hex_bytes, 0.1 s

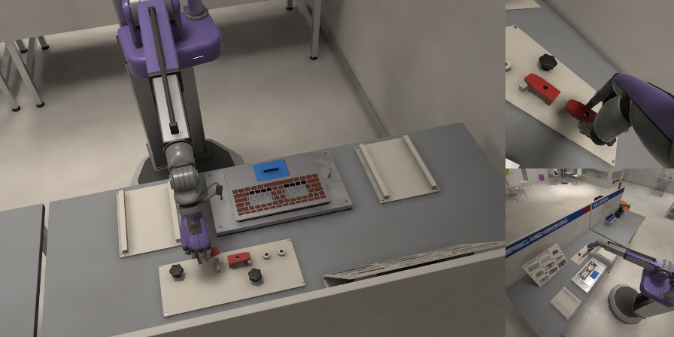R -183 1209 718, 0 100 0, 22 0 -98, 4, tips 14 29 121, 17 64 123, 7 33 81, -8 30 73, -17 31 65. Base. Camera 1283, -3 76 65, 100 4 0

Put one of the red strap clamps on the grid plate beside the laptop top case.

85E6F77E8800800800FFF7F27CC81B7F18328197FA7F87F08027F97E88077F97E1800800800
